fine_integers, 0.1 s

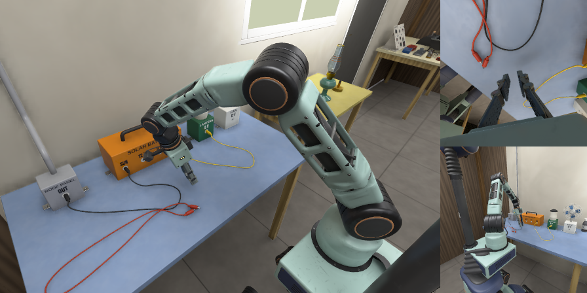R 496 153 79, -3 -33 -94, 99 -11 1, 23. Base. Camera -9 479 680, 59 -53 -61, -64 -77 6
49554,15332,7882,21570,19230,-3620,2261,0,0,0

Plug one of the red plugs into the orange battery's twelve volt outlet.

47956,15787,7474,23218,17627,-3860,2261,7,1,0
